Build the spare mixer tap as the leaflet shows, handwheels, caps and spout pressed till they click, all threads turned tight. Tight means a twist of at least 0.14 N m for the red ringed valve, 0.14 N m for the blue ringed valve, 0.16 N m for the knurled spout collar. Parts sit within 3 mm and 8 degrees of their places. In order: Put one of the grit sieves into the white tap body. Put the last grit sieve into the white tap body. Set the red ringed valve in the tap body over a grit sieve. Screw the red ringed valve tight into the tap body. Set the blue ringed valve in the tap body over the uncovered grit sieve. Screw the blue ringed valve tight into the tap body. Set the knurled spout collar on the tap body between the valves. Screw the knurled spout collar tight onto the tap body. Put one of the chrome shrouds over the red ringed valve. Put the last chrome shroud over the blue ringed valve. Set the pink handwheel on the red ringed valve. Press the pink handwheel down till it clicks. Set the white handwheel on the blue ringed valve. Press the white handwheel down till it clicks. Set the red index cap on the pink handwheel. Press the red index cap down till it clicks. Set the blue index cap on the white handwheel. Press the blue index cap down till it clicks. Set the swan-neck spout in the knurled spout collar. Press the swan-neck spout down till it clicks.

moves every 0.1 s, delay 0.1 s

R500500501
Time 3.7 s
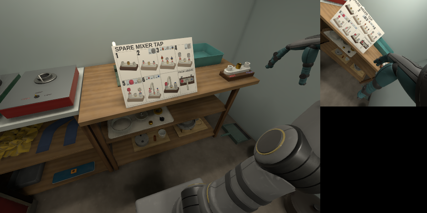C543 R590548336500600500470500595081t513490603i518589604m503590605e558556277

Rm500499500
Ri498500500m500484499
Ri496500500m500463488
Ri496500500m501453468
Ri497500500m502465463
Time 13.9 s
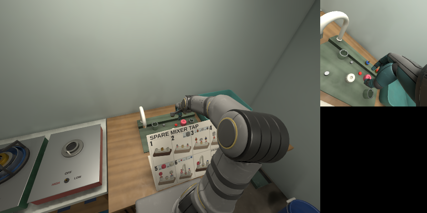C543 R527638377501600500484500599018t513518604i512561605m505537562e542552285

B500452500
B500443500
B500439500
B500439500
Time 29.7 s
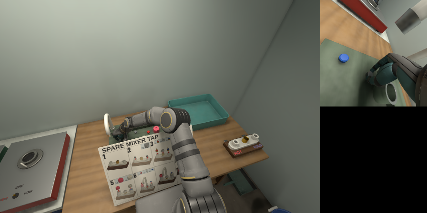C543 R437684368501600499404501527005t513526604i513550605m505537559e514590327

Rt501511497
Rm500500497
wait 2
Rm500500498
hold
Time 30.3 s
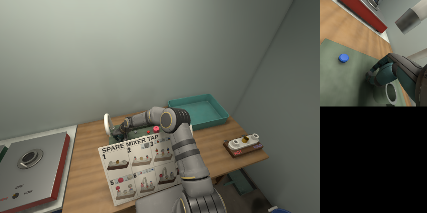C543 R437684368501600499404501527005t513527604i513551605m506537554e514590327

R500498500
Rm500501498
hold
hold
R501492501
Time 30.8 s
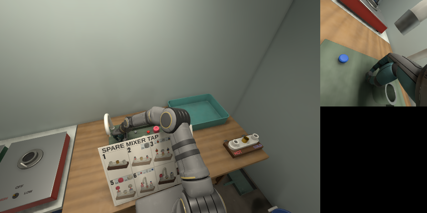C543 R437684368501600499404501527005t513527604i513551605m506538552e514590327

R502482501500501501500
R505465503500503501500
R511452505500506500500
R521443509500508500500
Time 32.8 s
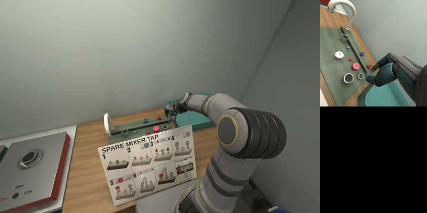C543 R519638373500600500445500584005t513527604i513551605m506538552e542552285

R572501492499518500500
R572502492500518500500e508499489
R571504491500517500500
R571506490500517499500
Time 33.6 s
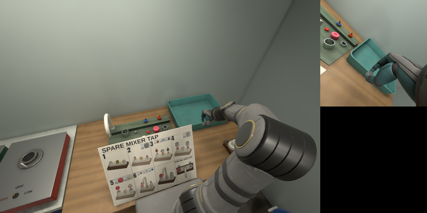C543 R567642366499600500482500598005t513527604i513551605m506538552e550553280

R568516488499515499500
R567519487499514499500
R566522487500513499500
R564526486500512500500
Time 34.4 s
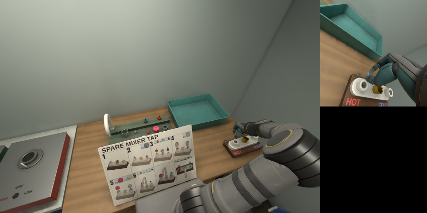C543 R608658358499600500510500600005t513527604i513551605m506538552e571565281

R513522497
R504512499500502500500
hold
R499501501
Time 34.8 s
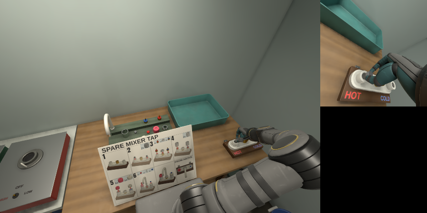C543 R611664357499600500513500599005t514527604i513551605m506538552e574569281

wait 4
R499500501
hold
hold
R498500500
R497502499
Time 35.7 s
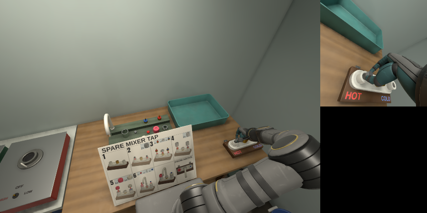C543 R611664357499600500513500599005t514527604i513551605m506538552e574569281

R497503499
R498504499
R499505500
R500505500
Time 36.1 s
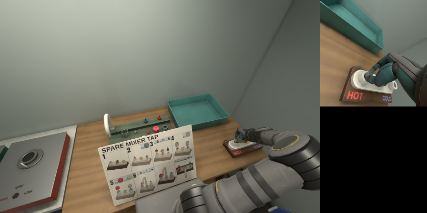C543 R610665356499600500513500599005t514527604i513551605m506538552e575569281

R500505501
R500505501
hold
R500502500
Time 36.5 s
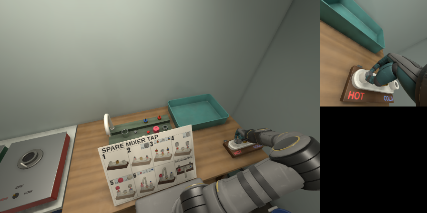C543 R610667356499600500513500599005t514527604i513551605m506538552e576570281

hold
hold
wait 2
R499501500
hold
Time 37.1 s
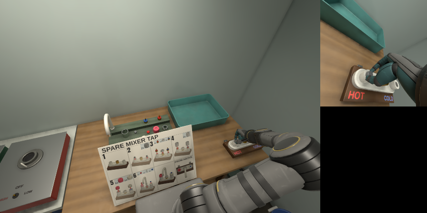C543 R610667356499600500513500599005t514527604i513551605m506538552e576570281

hold
Rt500508498i501492498
Rt500503499i500497499
Rt500499500i500500499
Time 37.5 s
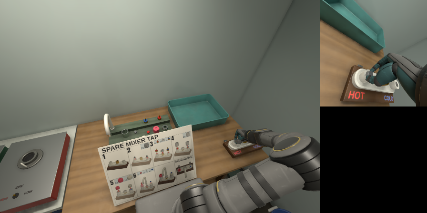C543 R610667356499600500513500599005t513527604i513552605m506538552e576570281

Rt500498500i500501500
Rt500498500i500501500
Rt500497500i500502500
Rt501497500i501503500
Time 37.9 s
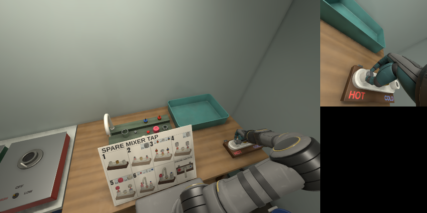C543 R610668356499600500513500599009t513524604i513554605m506538552e576570281

Ri500503500m500500501
Rt500498500m500499504
Rm500498506
Ri500501500m500499506
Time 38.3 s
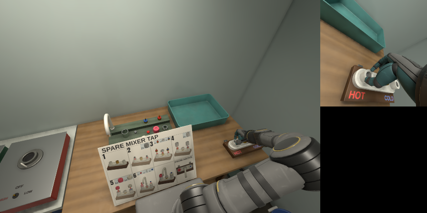C543 R610668356499600500513500599012t514522604i513557605m506537556e576570281

Rm500500505
Rm500500504
Rm500500502
Rm500500502
hold
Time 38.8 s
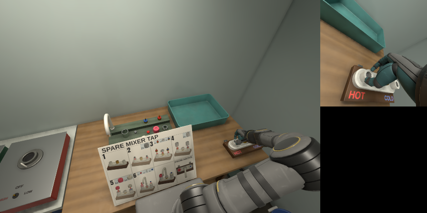C543 R610668356499600500513500599013t513521604i513557605m506536562e576570281

hold
R499493502t499497500i499503500
R498485505500498499500
R494474515500496499500i500503500
R487467527500493500500i500501500
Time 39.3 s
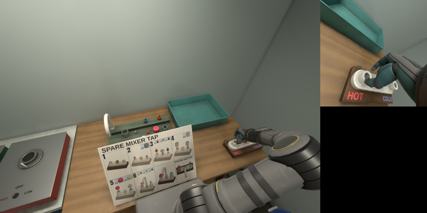C543 R610664358500600500511500599016t513519604i512560605m506536562e574568282

R477465540500490500500
R467468547500487500500
R458475548500485500500
R451480546500484500500
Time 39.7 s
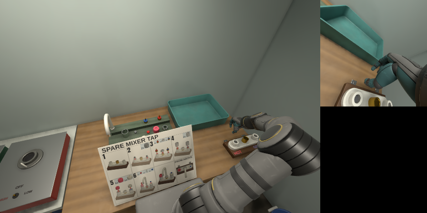C543 R601653372500600500498500600017t513519604i513560605m506536562e569566289

R445486541500483500500
R441490536500482500500
R438494531500481500500
R435497527500480500500
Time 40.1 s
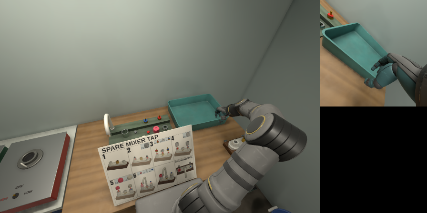C543 R582649384500600500478500597017t513519604i513560605m506536562e565566295

R433500522500480500500
R432501518500479500500
R431504514500479500500
R431505511500478501500
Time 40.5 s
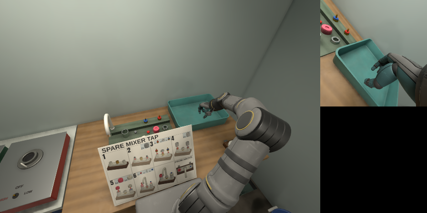C543 R559649391501600500455501589017t513519604i513560605m506536562e561567301

R430507507500478501500
R431508505500477501500
R431510502501477500500
R430510501501478500500
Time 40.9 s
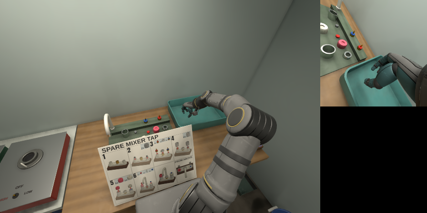C543 R536652393500600500433500574017t513519604i513560605m506536562e558569306

R431511498500478500500
R431512497500479500500
R431513495500479500500
R431514494500480500500
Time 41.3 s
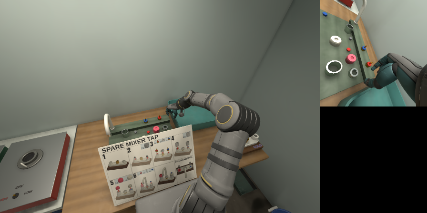C543 R513656392501600500417501555017t513519604i513560605m506536562e553573313

R432515492500480501500
R433516491500481501500
R433516490500482500500
R433517490500484500500
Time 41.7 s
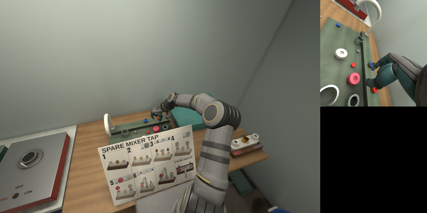C543 R490661390500600500406500535017t513519604i513560605m506536562e545578321

R434519489500485500500
R437521489500486501500
R444522490501489500500
R454522493501491500500
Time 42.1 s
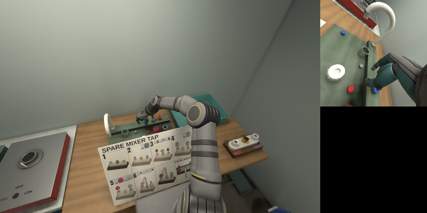C543 R466669386501600500402501518017t513519604i513560605m506536562e534585327

R469519496501494500500
R482515498500496501500
R493509499
hold
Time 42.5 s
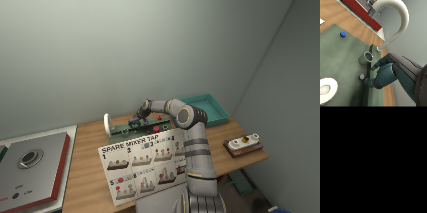C543 R460674385500600500401500513017t513519604i513560605m506536562e529591329

hold
R500500500
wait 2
R500503500500498500500
R500507500500495500500
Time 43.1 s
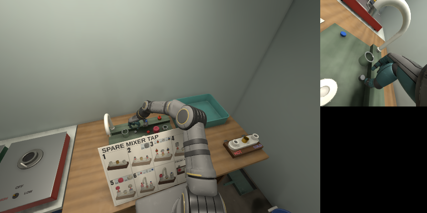C543 R460674385500600500401500513017t513519604i513560605m506536562e529591330

R500513500500491500500
R500516500500489500500
R500519500500491500500
R501519500
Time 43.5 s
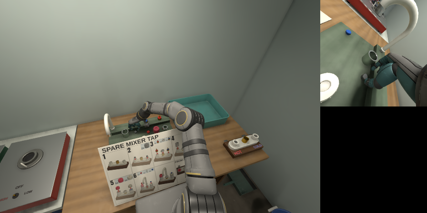C543 R459680385500600500400500501017t513519604i513560605m506536562e528597332

R501516500
R501511500
hold
hold
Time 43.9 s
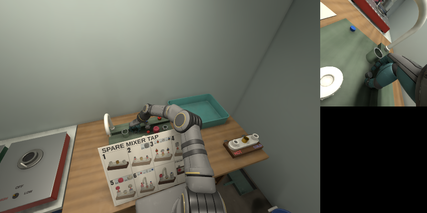C543 R460684385500600500400500501017t513519604i513560605m506536562e527600332

hold
Rt500502500i500497500
Rt500504500i500495500
Ri500495500
Rt500504500i500495500
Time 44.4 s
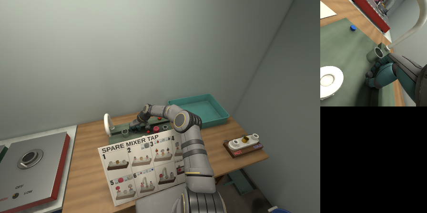C543 R460684385500600500400500501012t513522604i513557605m506536562e527600332

Rt500503500i500495500
Rt500503500i500495500
Rt500503500i501495500
Rt500503500i501495500
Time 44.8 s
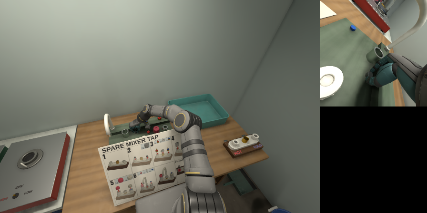C543 R460684385500600500400500501007t513524604i513552606m506536562e527600332

Rt500502500i500497499
Rt501506498i501493497m500500498
Rt501511497i502489496m500500497
Rt501512496i502489496
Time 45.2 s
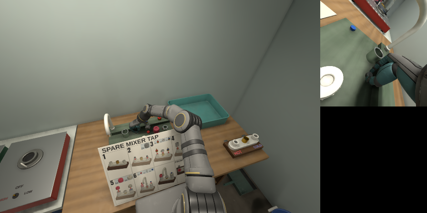C543 R460684385500600500400500501005t513525604i513550605m506536561e527600332

Rm500500497
Rm500500497
hold
Rm500500497
hold
